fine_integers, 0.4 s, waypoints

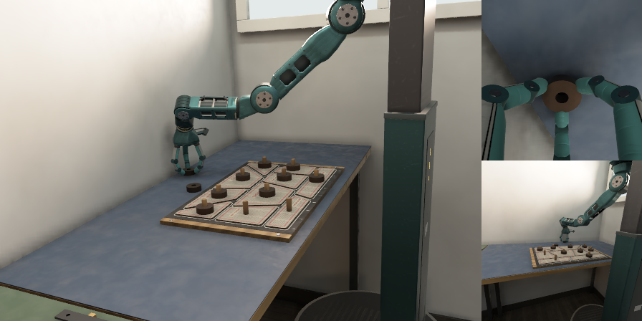R 599 164 841, 0 0 -100, -70 72 0, 39, tips 0 -28 152, 24 14 152, -24 14 151. Base. Camera -350 1371 1287, 50 -82 -27, -86 -50 -6
59891,16354,84088,-11810,29106,2,3895,0,-2796,15156,2383,1376,15172,-2412,1392,15142,0,0,0

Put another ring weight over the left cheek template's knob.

58025,18687,89607,-12801,28725,-124,2430,0,-157,13853,-797,-513,13106,760,-462,13123,-3,0,-7
